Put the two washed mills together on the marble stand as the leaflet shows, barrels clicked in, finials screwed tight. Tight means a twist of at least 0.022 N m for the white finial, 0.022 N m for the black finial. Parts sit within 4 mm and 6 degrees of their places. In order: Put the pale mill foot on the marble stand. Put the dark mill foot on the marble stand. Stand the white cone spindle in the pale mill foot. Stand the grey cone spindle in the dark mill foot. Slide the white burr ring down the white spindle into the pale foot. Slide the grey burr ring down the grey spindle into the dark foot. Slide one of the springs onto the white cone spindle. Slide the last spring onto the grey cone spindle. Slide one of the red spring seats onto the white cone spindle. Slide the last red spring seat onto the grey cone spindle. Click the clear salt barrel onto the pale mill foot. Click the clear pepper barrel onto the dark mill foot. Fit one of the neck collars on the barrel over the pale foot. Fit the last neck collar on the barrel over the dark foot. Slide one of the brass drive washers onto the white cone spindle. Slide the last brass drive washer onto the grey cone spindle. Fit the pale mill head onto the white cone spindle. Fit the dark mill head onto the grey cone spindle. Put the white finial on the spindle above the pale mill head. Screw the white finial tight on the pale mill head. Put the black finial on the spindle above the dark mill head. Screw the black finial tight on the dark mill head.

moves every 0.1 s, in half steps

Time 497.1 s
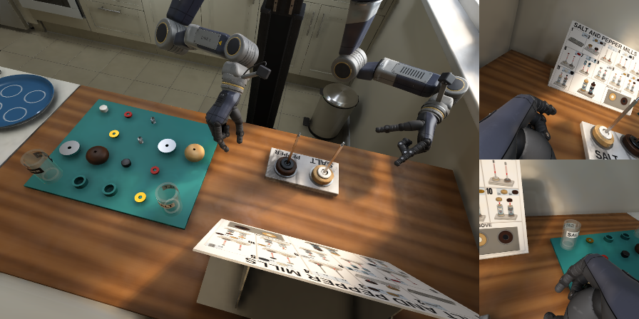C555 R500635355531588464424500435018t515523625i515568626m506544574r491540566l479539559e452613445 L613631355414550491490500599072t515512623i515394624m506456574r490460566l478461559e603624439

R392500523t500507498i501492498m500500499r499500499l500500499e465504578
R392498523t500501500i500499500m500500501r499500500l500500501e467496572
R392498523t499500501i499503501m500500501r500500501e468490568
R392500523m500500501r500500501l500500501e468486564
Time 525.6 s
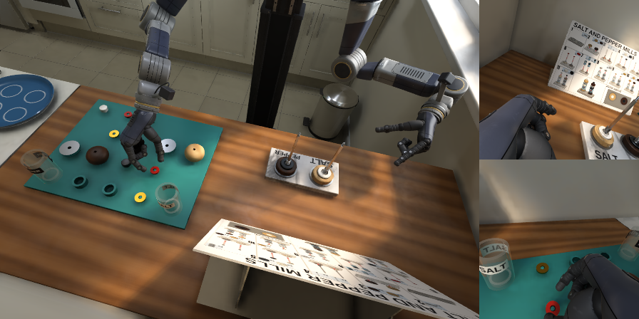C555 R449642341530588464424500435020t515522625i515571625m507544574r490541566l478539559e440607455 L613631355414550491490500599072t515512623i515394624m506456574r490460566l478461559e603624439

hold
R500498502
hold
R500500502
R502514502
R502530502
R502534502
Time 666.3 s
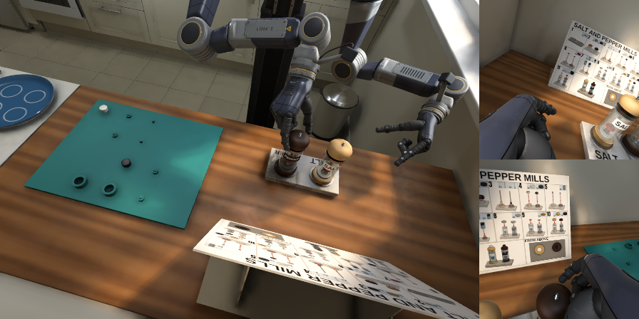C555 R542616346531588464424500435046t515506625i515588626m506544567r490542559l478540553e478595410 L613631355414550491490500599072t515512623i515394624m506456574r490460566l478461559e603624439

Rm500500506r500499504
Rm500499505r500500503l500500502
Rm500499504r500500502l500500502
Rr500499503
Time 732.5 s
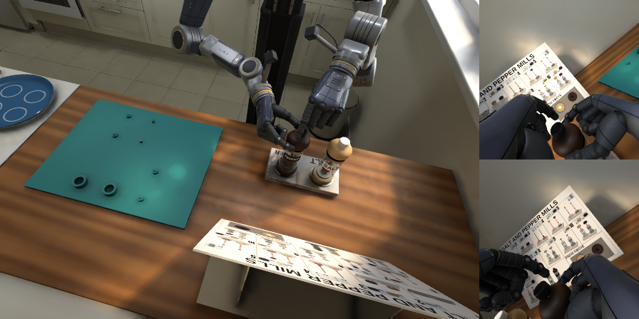C555 R542618346580521444443500418032t515514624i515580625m507543567r490540559l479540554e464620453 L545610351480597484544524587055t515501625i515406626m506457574r490460566l479461560e606620423

Rm500500497r500501498l500501498 L502502504
R498500504 L508510506
R498500506 L506510512
Rm500501498r499501499l500501499 L500504520
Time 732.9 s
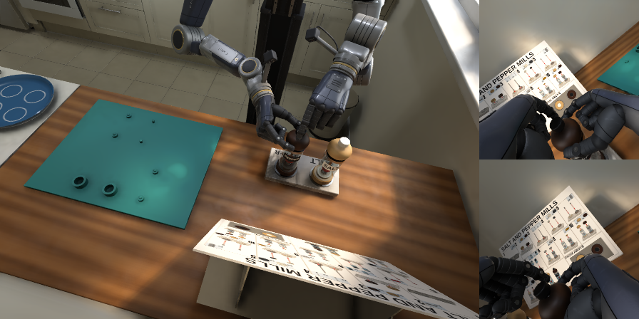C555 R541618347580521444443500418032t515514624i515580625m507543564r490541558l479541552e464620454 L546612352480597484544524587055t515501625i515405625m506457574r490460566l479461560e605621426

L494500524
L490500526
Rm500501499r500501499l500501499 L494500526
L502500526i500504501
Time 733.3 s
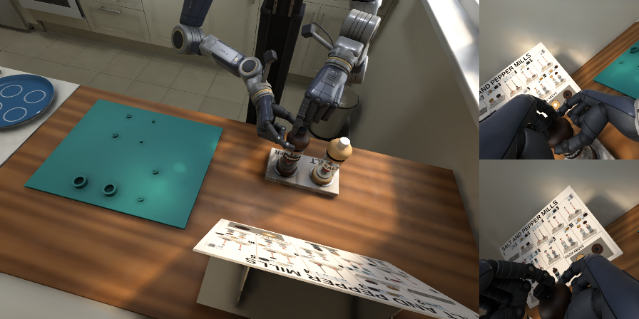C555 R542618347580521444443500418033t515514624i515579625m507545563r490541557l478542551e464620454 L545612357480597484544524586056t515501625i516403625m506457574r490460566l479461560e603623431

L510500522i499504501
L518498518i499504500
L522498510i499503500
L524500500
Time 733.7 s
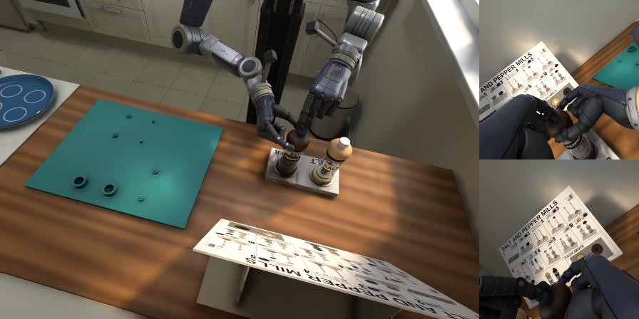C555 R541618347580521444443500418033t515514624i515580625m506545562r490542556l478542551e464620454 L548612360480597484544524586053t515501625i516409626m506457574r490460566l479461560e600624436

L524500492
R500498502 L518500484i498498499
L508500480i499497499
L498500478
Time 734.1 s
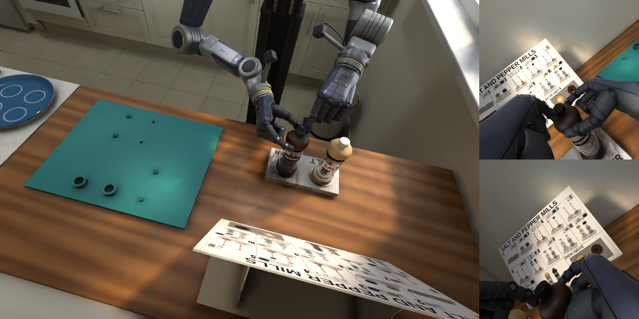C555 R541618347580521444443500418033t515514624i515580625m506545562r490542556l478542551e464620453 L552612357480597484544524587053t515501625i514409625m506457574r490460566l479461560e601624435

L488500480i500495500
L480500486
L476498494i502496500
L472498504e508496482
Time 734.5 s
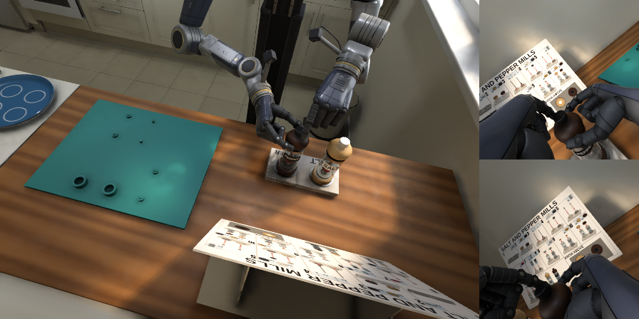C555 R541618347580521444443500418033t515514624i515580625m506545562r490542556l478542551e464620454 L548612353480597484544524587056t515501625i513402625m506457574r490460566l479461560e604623430

L476498514e504498492
L480498522i502503500
L488500526
L498500528i501505501
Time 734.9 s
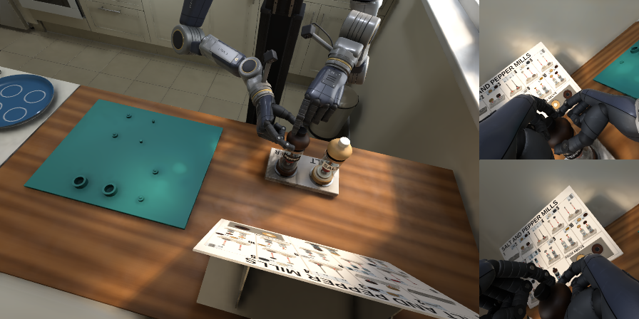C555 R542618347580521444443500418033t515514624i515579625m506545562r490542556l478542551e464620454 L545613357480597484544524587056t515501625i516403625m506457574r490460566l479461560e603623430

L510500524
L516498520i500504501
L522498512
L524500502i498501500
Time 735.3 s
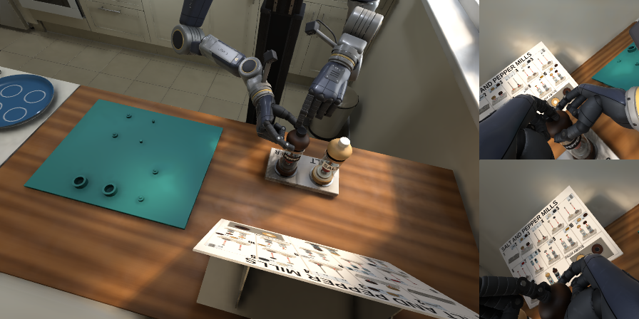C555 R541618347580521444443500418033t515514624i515580625m506545562r490542556l478542551e464620453 L548612360480597484544524586053t515501625i517408626m506457574r490460566l479461560e600624436

L524500494
Rt501530493r500501499 L518500486
L510500480i499498500
L502500478i499496499
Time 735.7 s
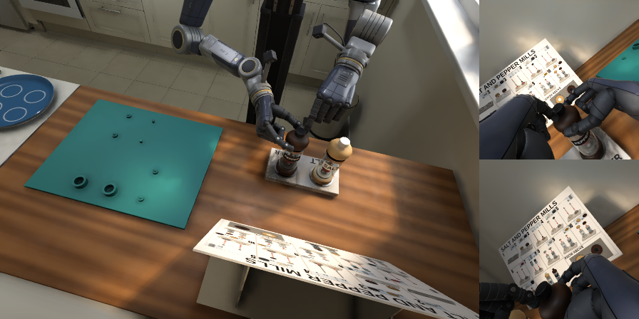C555 R541618347580521444443500418033t515514624i515580625m506545562r490543556l478542551e464620453 L552613357480597484544524587053t515501625i514410626m506457574r490460566l479461560e601624435

L492500480i500495499
L482500484i500494499
L474498492i501495499
L472498502i502497500
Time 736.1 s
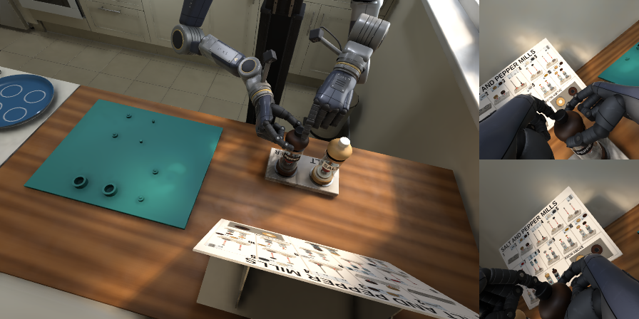C555 R541618347580521444443500418033t515514624i515580625m506545562r490543555l478542551e464620454 L548613353480597484544524587056t515501625i513403624m506457574r490460566l479461560e604623430

L474498512
L480498520i503502501
R500500502 L486500526i502504501
L496500526i501505501
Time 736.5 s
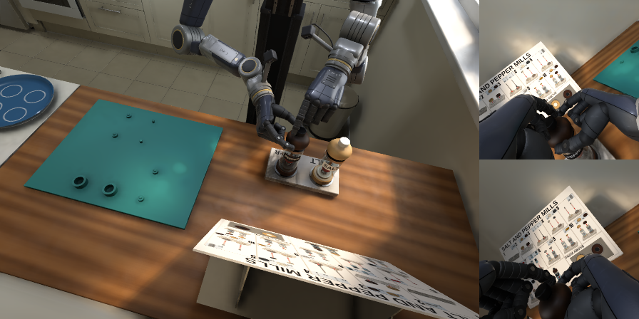C555 R541618347580521444443500418033t514514624i515580625m506545562r490543555l478542551e464620454 L545613357480597484544524587056t515501625i516402625m506457574r490460566l479461560e603623431

L506500524i500505501
L516498520i499505501
L520498514
L524498506i498502500
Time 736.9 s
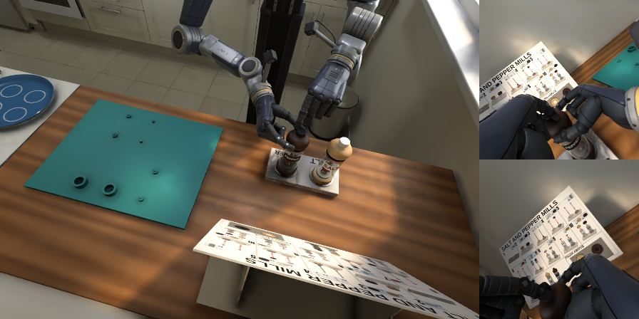C555 R541618347580521444443500418033t515514624i515580625m506545562r490543555l478542551e464620453 L548613360480597484544524586053t515501625i517408626m506457574r490460566l479461560e599624437

L524500496
L522500486i498499499
L518500484i499498499
L518500486i499496499e516496490
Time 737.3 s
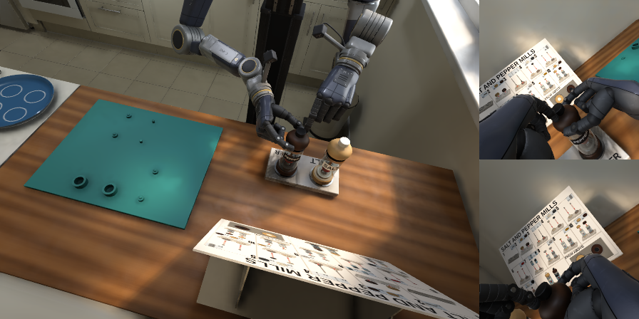C555 R541618347580521444443500418033t515514624i515580625m506545562r490543555l478542551e464620453 L552613358480597484544524587053t515501625i515409625m506457574r490460566l479461560e600624437

L514490490504494496500i499495500
L502474494510482492500i500498500
L486466490512474490500
L474468480512472490500
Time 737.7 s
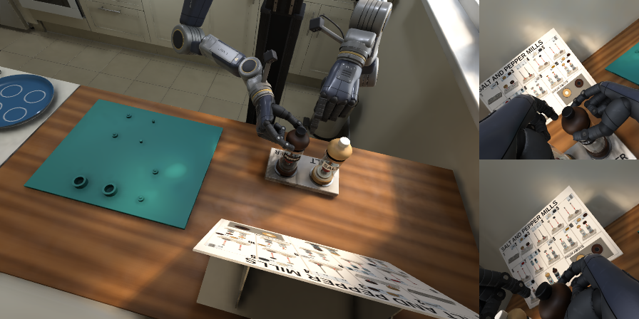C555 R541618347580521444443500418033t515514624i515580625m506545562r490543555l478542551e464620454 L552608355487599488533515593055t515501625i514406625m506457574r490460566l479461560e608620422

L466476472514472488500
L462482470514472488500
L462484470512470490500
L466486474512470490500
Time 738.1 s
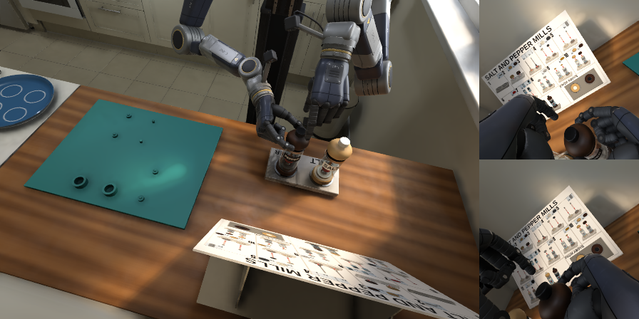C555 R541618347580521444443500418033t515514624i515580625m506545562r490543555l478542551e464620454 L546605349496600496515504599055t515501625i514406625m506457574r490460566l479461560e603608399

L476490482510478492500
L490496494504490496500
L498498500
hold
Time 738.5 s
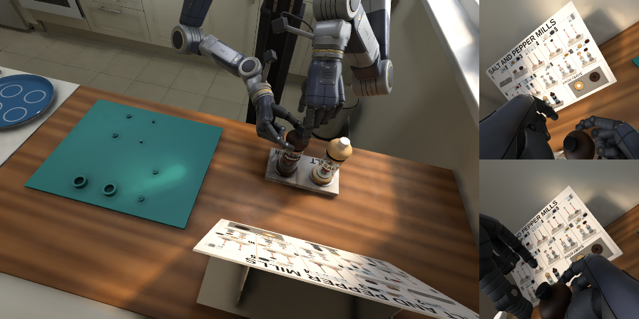C555 R541618347580521444443500418033t515514624i515580625m506545562r490543555l478542551e464620454 L543603346500600500505500600055t515501625i514406625m506457574r490460566l479461560e598604392

hold
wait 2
Lt500501500i502498500m500500504
Lt500505500i504494500m499496522
Lt500509499i506491499m498473542
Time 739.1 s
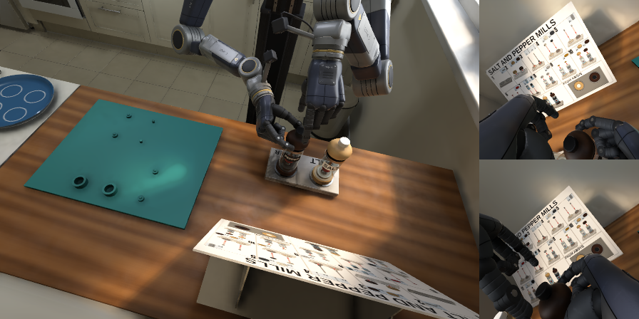C555 R541618347580521444443500418033t515514624i515580625m506545562r490543555l478542551e464620454 L543603346500600500505500600058t515503625i517403625m506457583r490460566l479461560e599604392

Lt500509498i507492499m500448543
Li505495499m501446525
Lt500503499m502465506
Li501499500m501484500
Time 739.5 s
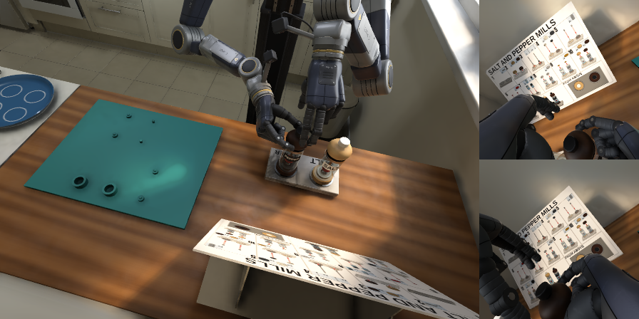C555 R541618347580521444443500418033t515514624i515580625m506545562r490543555l478542551e464620454 L543603346500600500505500600096t515511623i523395624m506399626r490460566l479461560e599604392

hold
Lm500498500
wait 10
L502500502t500498501i500502501m500501500
L502508502t500485502i500512501m500509500
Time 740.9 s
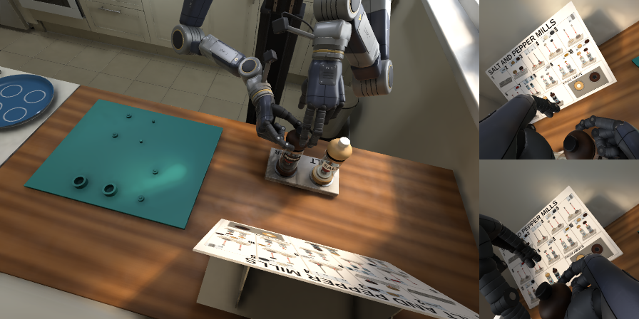C555 R541618347580521444443500418033t515514624i515580625m506545562r490543555l478542551e464620454 L543604346500600500505500600096t515511623i524396625m506395625r490460566l479461560e599604392

L500516502500498500500t500483501i500514501m500512500
L500512502500488500500i500511500m500512500
L500504502498480500500t500491500i500510500m500512500
L500510502498484500500t500486500i500511500m500512500e498500498
